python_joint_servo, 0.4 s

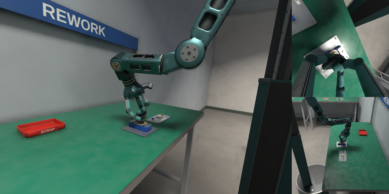R joints 12 16 75 -32 -103 -121, 359 -104 863, -45 20 -87, -4 97 25, 17, tips 0 -17 146, -11 -6 126, -18 10 150. Torso joints 795. Base. Camera 271 466 1036, 14 -98 -15, -99 -15 7
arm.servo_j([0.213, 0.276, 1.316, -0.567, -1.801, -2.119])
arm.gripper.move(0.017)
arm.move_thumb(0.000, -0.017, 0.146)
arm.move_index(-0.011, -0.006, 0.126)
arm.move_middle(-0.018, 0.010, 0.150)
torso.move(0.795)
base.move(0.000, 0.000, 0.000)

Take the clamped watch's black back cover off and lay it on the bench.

arm.servo_j([0.213, 0.270, 1.367, -0.574, -1.839, -2.144])
arm.gripper.move(0.000)
arm.move_thumb(0.000, -0.003, 0.145)
arm.move_index(0.001, 0.001, 0.145)
arm.move_middle(0.000, 0.000, 0.143)
